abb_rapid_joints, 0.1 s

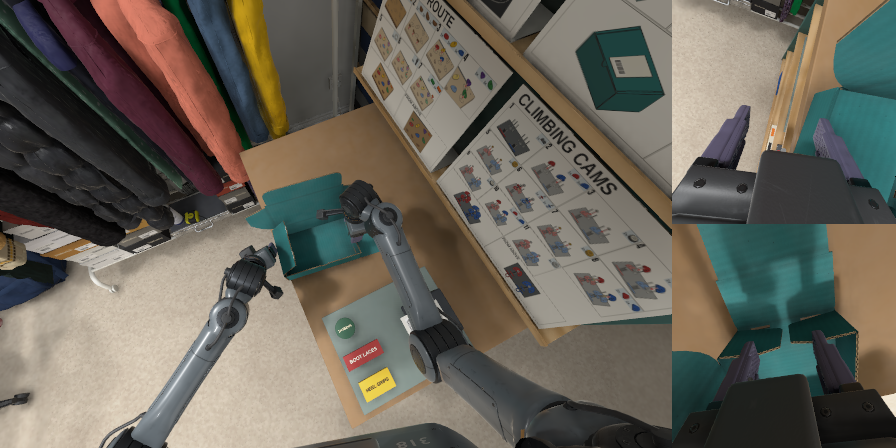R joints 13 -6 -10 84 -28 -98 121, 489 -100 81, 1 1 -100, -99 -13 -1, 61. L joints -3 25 -34 111 10 -72 54, 448 180 87, 50 6 -87, 35 -93 13, 73. Torso joints 768. Base. Head -9 69. Camera 215 -8 855, 36 -5 -93, -15 -99 0
T_ROB_R: MoveAbsJ [13.1,-6.5,-9.7,83.8,-27.9,-98.2,121.3], vmax, fine, tool0;
T_ROB_R: g_MoveTo 60.8;
T_ROB_L: MoveAbsJ [-3.2,25.5,-34.2,110.5,9.9,-71.8,53.8], vmax, fine, tool0;
T_ROB_L: g_MoveTo 72.9;
Set_torso [767.5];
Set_base [0.0,0.0,0.0];
Set_head [-8.6,68.8];

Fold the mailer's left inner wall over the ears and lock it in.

T_ROB_R: MoveAbsJ [13.0,-6.1,-10.1,82.7,-27.8,-97.5,121.6], vmax, fine, tool0;
T_ROB_R: g_MoveTo 61.9;
T_ROB_L: MoveAbsJ [-3.9,24.8,-37.9,112.6,20.5,-72.8,60.8], vmax, fine, tool0;
T_ROB_L: g_MoveTo 73.2;
Set_head [-8.6,68.7];
